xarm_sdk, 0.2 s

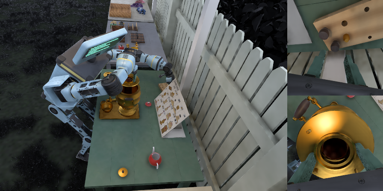R 385 74 349, 0 1 -100, 97 -23 0, 83. L 706 419 100, 33 0 -94, 1 100 0, 40. Base. Camera 689 -960 1155, -13 73 -67, 96 25 9
right.set_servo_cartesian([385.3, 74.3, 348.7, 179.8, -0.4, 76.9])
right.set_gripper_position(642)
left.set_servo_cartesian([706.2, 419.3, 100.2, 179.8, 19.5, 179.4])
left.set_gripper_position(307)
base.move(0.0, 0.0, 0.0)

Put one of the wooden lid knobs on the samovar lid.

right.set_servo_cartesian([385.3, 74.3, 337.5, 179.8, -0.4, 76.9])
right.set_gripper_position(566)
left.set_servo_cartesian([706.2, 419.2, 100.4, 179.8, 19.5, 179.4])
base.move(0.0, -0.1, 0.0)
